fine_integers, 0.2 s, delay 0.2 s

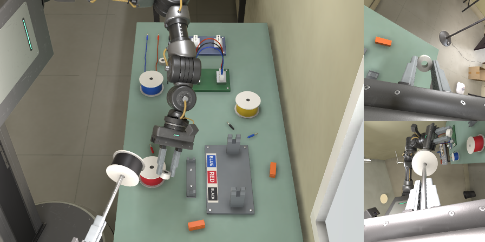R 440 -243 278, 0 100 6, 0 6 -100, 10. L 514 17 180, 1 -72 -69, -85 -37 38, 27. Base. Camera 822 -816 1358, -20 64 -74, 95 30 0
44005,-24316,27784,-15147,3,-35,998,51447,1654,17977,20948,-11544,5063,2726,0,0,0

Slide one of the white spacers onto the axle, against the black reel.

43967,-24256,27926,-14965,-5,-40,34,50660,1718,24118,19147,-8650,5727,27,1,0,1
